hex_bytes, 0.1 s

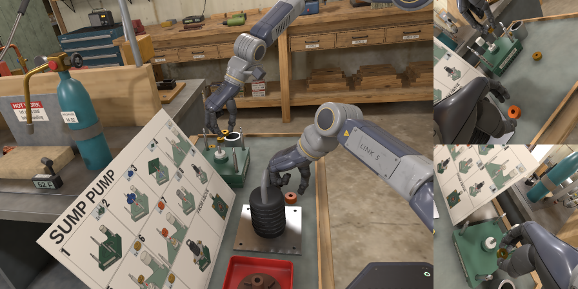R -40 409 806, 1 100 1, -94 1 -35, 16, tips 14 30 124, 24 61 126, 5 61 125, -10 42 56, -22 42 51. L 107 495 620, 0 100 0, 83 0 -55, 41, tips 15 -19 124, 23 -75 125, 6 -75 125, -10 -40 66, -21 -39 60. Base. Camera 546, -7 49 87, 99 15 0

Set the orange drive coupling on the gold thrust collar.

86188482380D805793FBC8008008008008008008008008008008008008008008007FC8037FF80080080093C800800800800800800800800800800800800800800800800800800
